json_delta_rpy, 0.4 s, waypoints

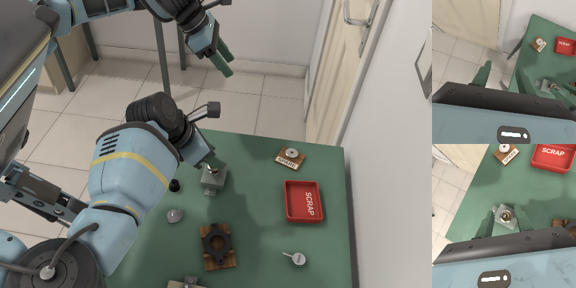R 534 61 77, 47 32 -82, 56 -83 0, 44. L 539 282 168, 57 4 -82, 6 -100 -1, 53. Base. Camera 609 -444 662, -10 68 -73, 99 13 -1

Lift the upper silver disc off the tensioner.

{"right": {"position": {"x": -0.7, "y": -0.2, "z": -11.1}}, "left": {"position": {"x": 0.0, "y": 0.0, "z": -0.1}}}
